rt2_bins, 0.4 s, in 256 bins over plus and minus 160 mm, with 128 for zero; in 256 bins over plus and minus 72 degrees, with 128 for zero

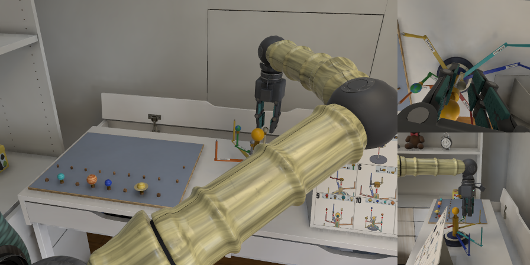R 819 -526 184, 0 -1 -100, -34 -94 1, 29. Camera -195 -419 669, 88 10 -46, 11 -99 0

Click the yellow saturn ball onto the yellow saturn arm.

0 121 144 157 128 128 126 189
